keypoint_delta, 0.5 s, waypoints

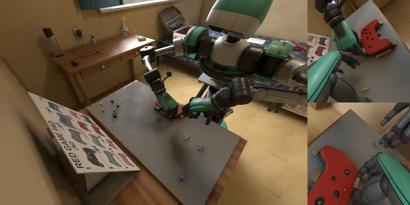R 73 523 486, 0 100 -1, 72 -1 -70, 12, tips 16 28 124, 16 64 125, 7 45 62, -10 42 56, -22 41 51. L 177 447 396, 0 100 0, 83 0 -55, 78, tips 15 0 124, 24 -93 125, 6 -94 125, -10 -40 66, -21 -39 60. Base. Camera 564, -1 67 74, 100 2 0

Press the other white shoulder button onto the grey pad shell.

R500501499508500494491501510t501511497i502488497m500500500r500500500l500500500 L499500500504500497497500502m500500500l500500500 B500500500
